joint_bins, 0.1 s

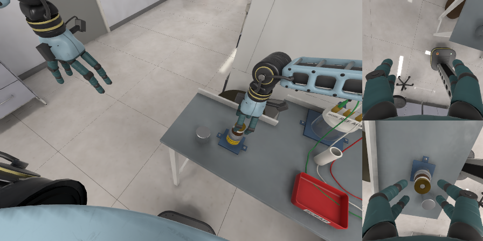R joints 107 24 -120 90 -73 68 60, 494 -92 152, -1 0 -100, -100 2 1, 56, tips 19 -36 131, 19 36 131, -19 36 131, -19 -36 131. L joints 7 115 2 114 -63 88 -67, 378 390 316, 0 0 -100, 0 -100 0, 112, tips 19 66 131, 19 -66 131, -19 -66 131, -19 66 131. Torso joints 787. Base. Camera 123 23 617, 55 17 -82, 29 -96 0

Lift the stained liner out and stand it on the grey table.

126 127 127 127 127 126 128 114 128 132 128 128 123 128 128 124 128 128 132 128 128 128 128 128 128 128 128 255 128 128 128 128 128 128 128 128 128 128 128 128 128 128 128 128
